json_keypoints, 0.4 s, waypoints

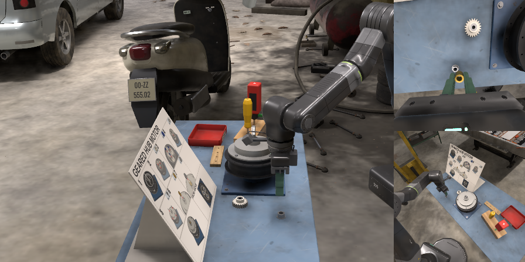R 604 116 81, 0 0 -100, -39 -92 1, 20. Base. Camera 1152 1338 806, -24 -89 -38, -96 27 -4
{"arm": {"points": [603.8, 116.3, 201.0, 611.3, 134.0, 80.9, 595.8, 97.4, 81.1]}, "base": [0.0, 0.0, 0.000]}

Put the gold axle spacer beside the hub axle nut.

{"arm": {"points": [603.3, 130.3, 155.0, 607.4, 139.5, 35.0, 599.6, 121.1, 35.0]}, "base": [0.2, 0.0, 0.000]}
